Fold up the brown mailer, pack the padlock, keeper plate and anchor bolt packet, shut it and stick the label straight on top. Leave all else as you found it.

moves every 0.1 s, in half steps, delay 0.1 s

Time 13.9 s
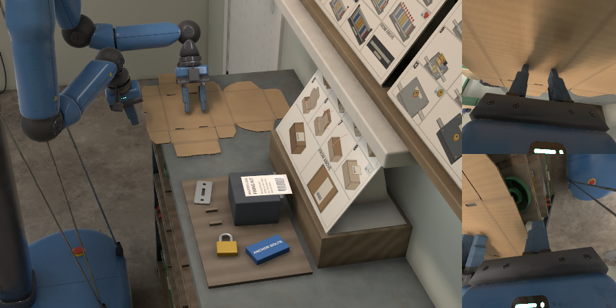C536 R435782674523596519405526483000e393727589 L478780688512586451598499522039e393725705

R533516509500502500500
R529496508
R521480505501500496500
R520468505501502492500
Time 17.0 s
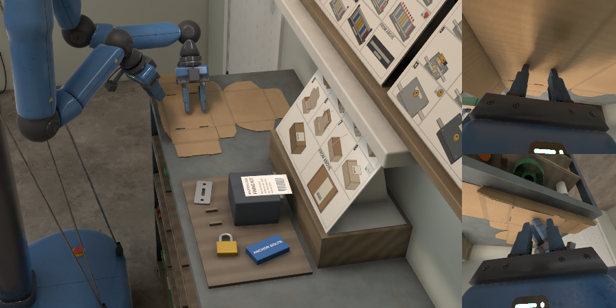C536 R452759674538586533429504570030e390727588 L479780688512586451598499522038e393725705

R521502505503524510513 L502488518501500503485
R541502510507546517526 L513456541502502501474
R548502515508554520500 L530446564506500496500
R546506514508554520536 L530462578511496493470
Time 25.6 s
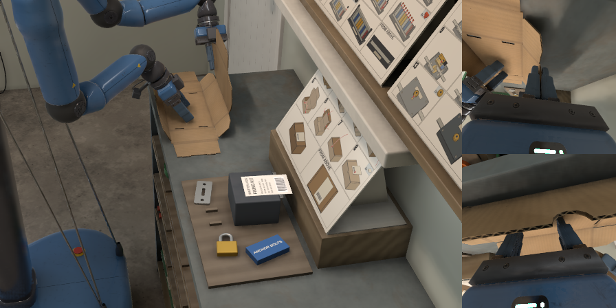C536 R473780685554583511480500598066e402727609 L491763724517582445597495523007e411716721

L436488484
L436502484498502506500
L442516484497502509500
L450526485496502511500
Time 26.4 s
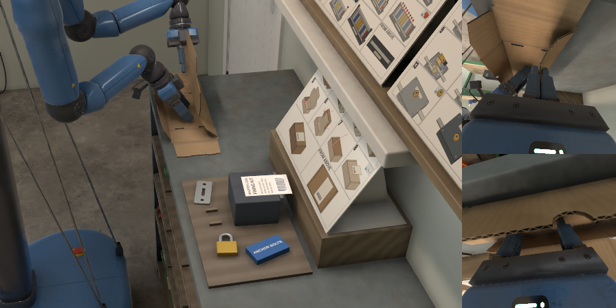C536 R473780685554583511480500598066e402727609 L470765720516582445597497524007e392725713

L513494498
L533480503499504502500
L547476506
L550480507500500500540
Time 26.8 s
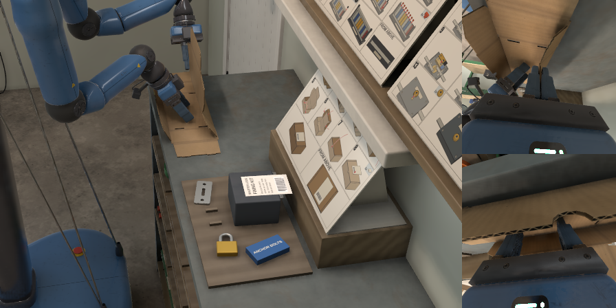C536 R473780685554583511480500598066e402727609 L474761720514582445597498522007e395723715

L535490504499500502540
L515498499499500502540
L505500498500500500540
L502500501500500500534
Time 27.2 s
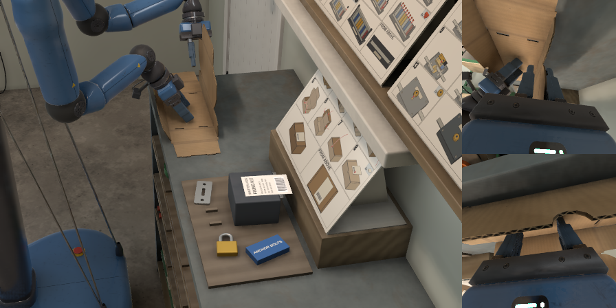C536 R473780685554583511480500598066e402727609 L480759721514582445597499522036e401721717

hold
L503502503
hold
L506500506501500498500
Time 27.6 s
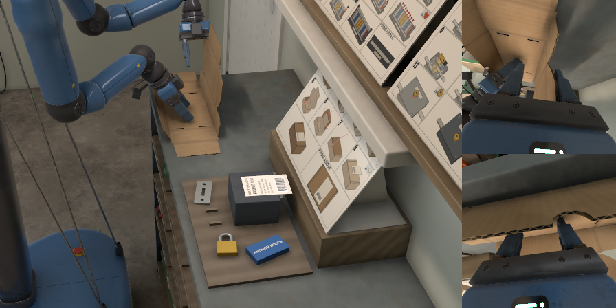C536 R473780685554583511480500598066e402727609 L480759721514582445597499522056e401721717

L528486533501500490500
L548470562502500482492
L543462577503496484500
L526468575500488494479
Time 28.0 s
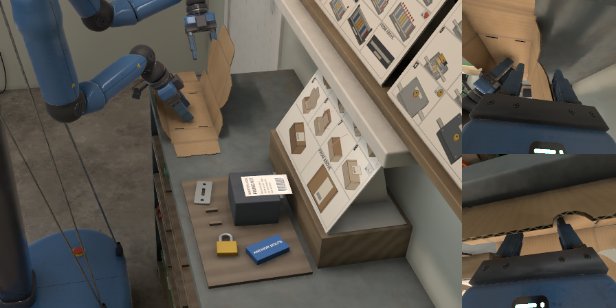C536 R473780685554583511480500598066e402727609 L487753732523581446597488523048e406718723

L516494557486466514500
L511522534475444534485
L511536523473434541500
L512542521473432541488
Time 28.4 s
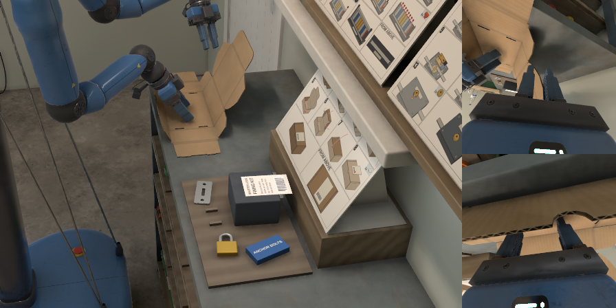C536 R473780685554583511480500598066e402727609 L489756741527578444581513557020e409715728

L511544517471432541500
L509542512470434542500
L508544503471434545500
L508546494473434546492
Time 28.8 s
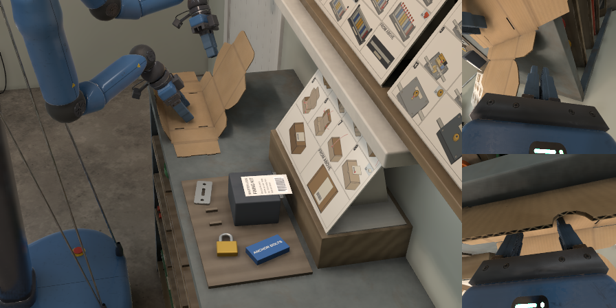C536 R473780685554583511480500598066e402727609 L491765743532575441534549581008e409715730

L507546487473434546500
L505542487475438542500
L503526492482462526500
L502510501
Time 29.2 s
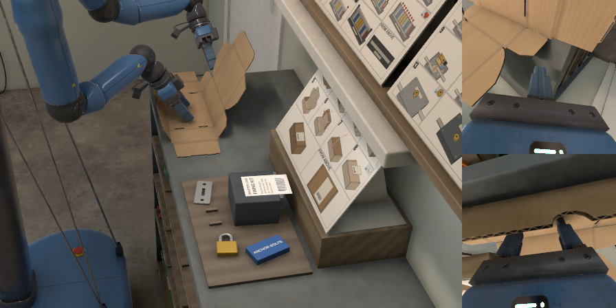C536 R473780685554583511480500598066e402727609 L492773741535574442486565575000e408715729

L503502503499498502500
hold
hold
R501522498499500510500 L488510479500504500500
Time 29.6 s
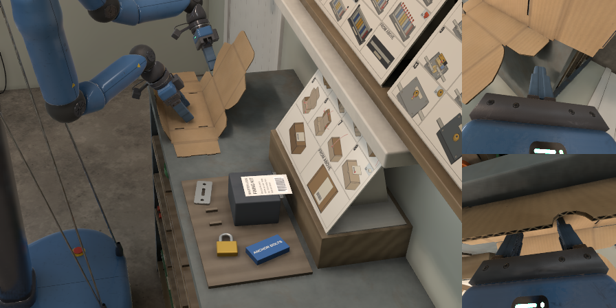C536 R473780685554583511480500598066e402727609 L492773741535574442483566573000e408715729

R501524498496500518500 L471514456497506501500
R501524498495500521500 L458508456
R501524498495500521500 L454498469499504502500
R501524498495500521500 L456496474508506507500
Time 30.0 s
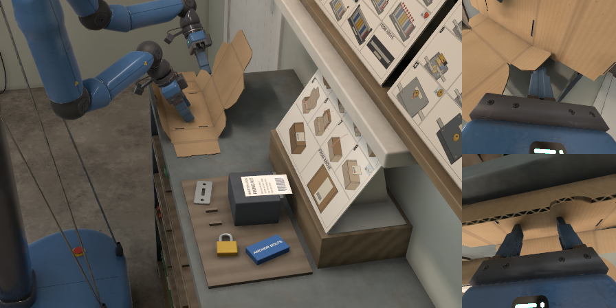C536 R473780685543590509480500598066e406726612 L483774732532574441485566574000e400721722

R501524498495500521500 L465492473519506511500
R501526498495500520500 L474490465522504510500
R501526498495500520500 L479490457516504508500
R501526498495500520500 L489494447
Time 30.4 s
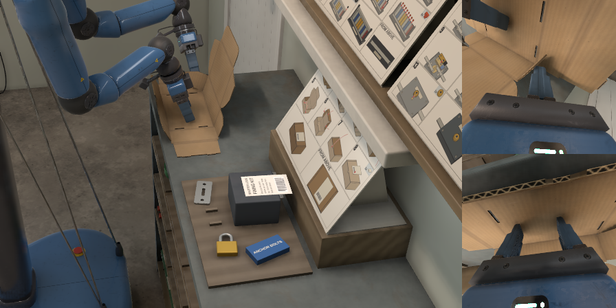C536 R474781685529596506480500598066e410724617 L476772724525584451483553583000e392724714

R501526498495500520500 L498496444501500503500
R501526498495500520500 L507500450
R501526498496500518500 L516504461
R501526498499500510500 L514504479
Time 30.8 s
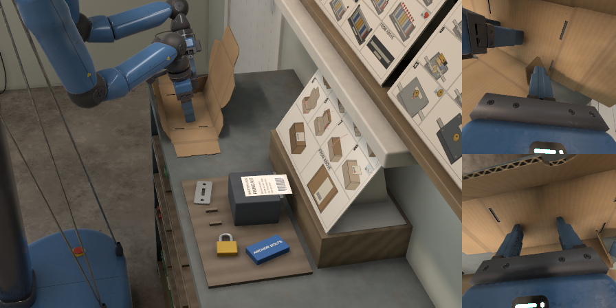C536 R474781685516599503480500598066e414723620 L476771714524584452483552583000e389725710

L504502499
L488500534502500501500
R501524498500500500500 L468500565506500502500
L449502577509500503500
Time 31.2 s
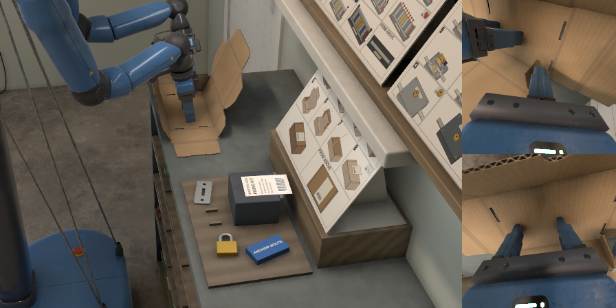C536 R474781685513599503480500598066e416722621 L474771718524585453482551584000e389725710

L433506574517502506500
L422508559523502508500
L414510546526502511500
L408510525526502511500
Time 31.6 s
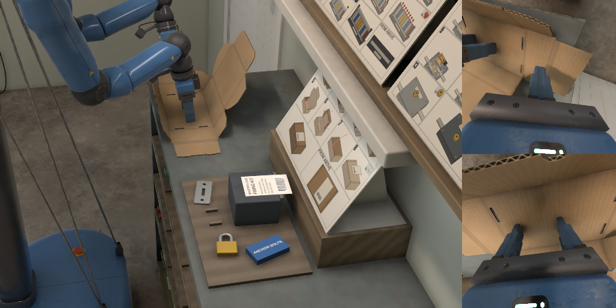C536 R474781685513599503480500598066e416722621 L456772733519593467481536591000e379727708

L406510501522502510500
L413514476516502508500
L432514457511500506500
L487514453504500501500
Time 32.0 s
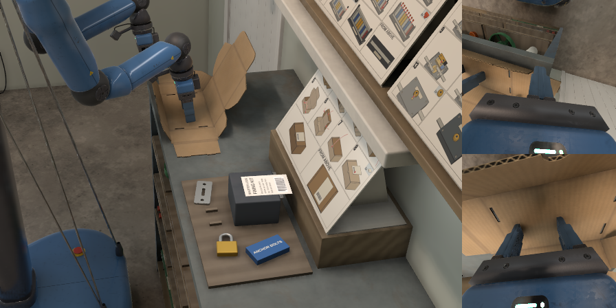C536 R474781685513599503480500598066e416722621 L438774730515597479481524595000e367727699

L537512462496500499500
L561502483483500494500
L568490501474498491500
L566486494469498491500
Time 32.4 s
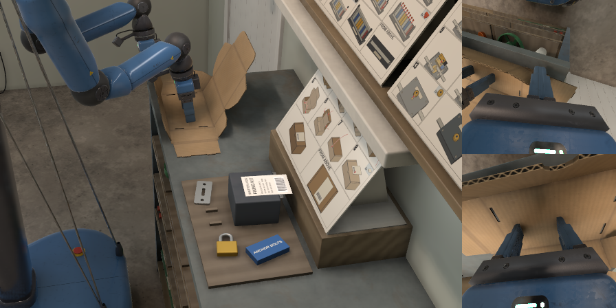C536 R474781685513599503480500598066e416722622 L445774723518594472481531593000e365727699

L559484476469498491500
L549488458475498491500
L540492448483500494500
L524498449490500499500
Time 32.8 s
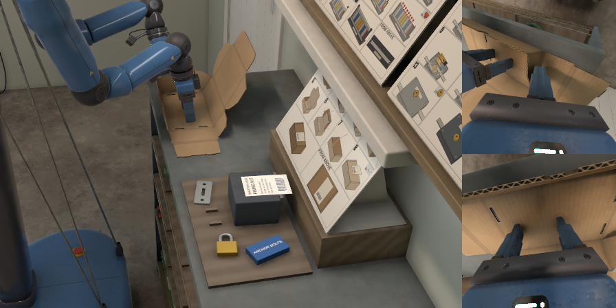C536 R474781685513599503480500598066e416722621 L456771716524586454482550585000e374727704

L513502458
L505504474498500499500
L503502499
L503500535500500500500
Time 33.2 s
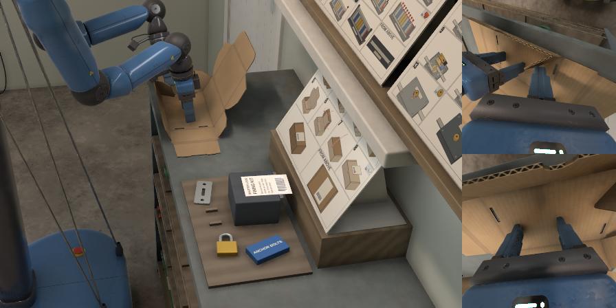C536 R474781685513599503480500598066e416722621 L458771709524584452483553583000e373727703

L504500567503500503500
L512504585511502506500
L519508590518504510500
L515512584527502514500
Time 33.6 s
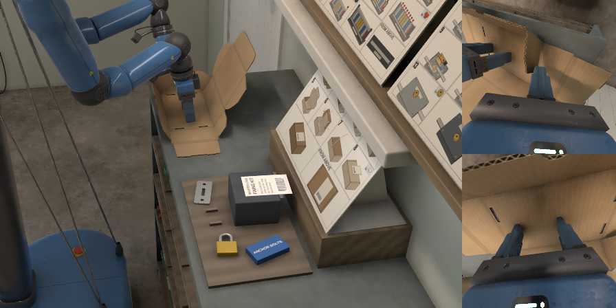C536 R474781685513599503480500598066e416722621 L459771724521587456483548586000e378727706

L507518577536502517500
L499522576542502519500
L495524581544502520500
L494524583544502520500
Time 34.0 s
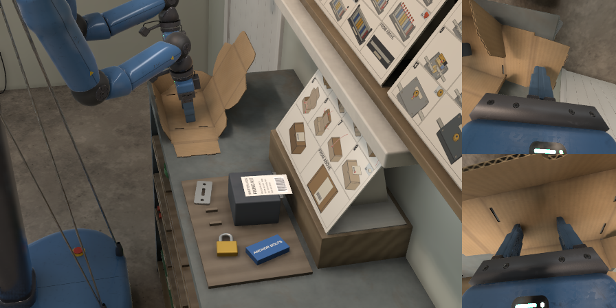C536 R474781685513599503480500598066e416722621 L460775741509598481480520596000e386726711

L493524578543502517500
L500514549526502511500
L503506516509500503500
hold
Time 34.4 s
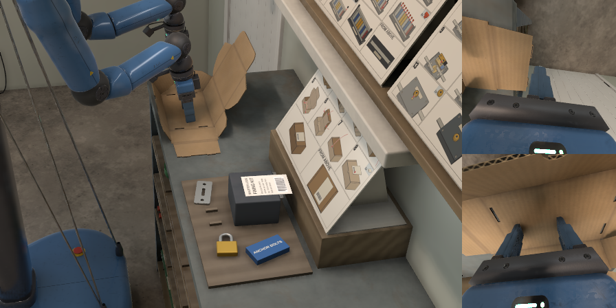C536 R474781685513599503480500598066e416722621 L458778754499600505480495598000e390725712

hold
L506518496
L508532490
L505524493
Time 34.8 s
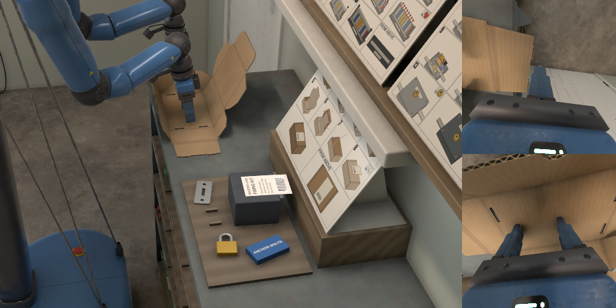C536 R474781685513599503480500598066e416722621 L459782753499600505480495598000e389725712

L503510497
L505502491
L508500484
hold
